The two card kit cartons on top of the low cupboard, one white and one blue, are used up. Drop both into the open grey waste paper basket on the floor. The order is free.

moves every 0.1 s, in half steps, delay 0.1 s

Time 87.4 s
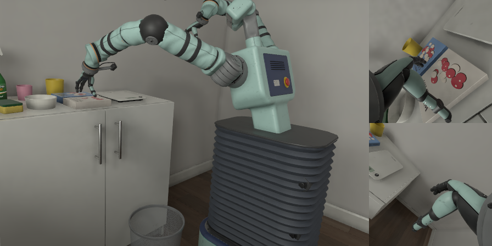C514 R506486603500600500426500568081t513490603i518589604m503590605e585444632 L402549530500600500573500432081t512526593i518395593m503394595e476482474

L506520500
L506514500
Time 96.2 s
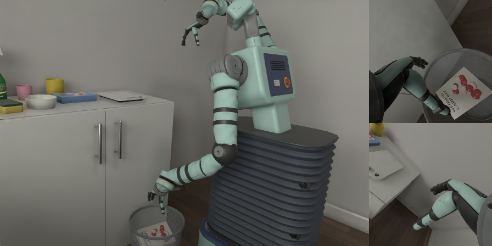C514 R506486603500600500426500568081t513490603i518589604m503590605e584444632 L481665523499600501553501415081t512522597i518398596m504398598e544579473

L498410492506504505500t501504496e529480464
L496398489507504504500t501502498e526476461
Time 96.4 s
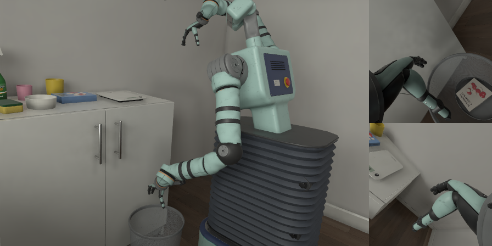C514 R506486603500600500426500568081t513490603i518589604m503590605e584444632 L481655522498600503552504415081t511526594i518396594m504395595e547577469

L495394483507504502500e515470454
L491394478507504502500i500499500e505464448
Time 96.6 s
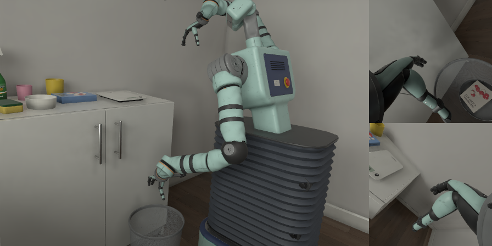C514 R506486604500600500426501568081t513490603i518589604m503590605e584444632 L480644521497600505551506414081t512526593i518395594m504394595e550573464

L490396476507504504500e500460446
L489396472507504504500e493456444
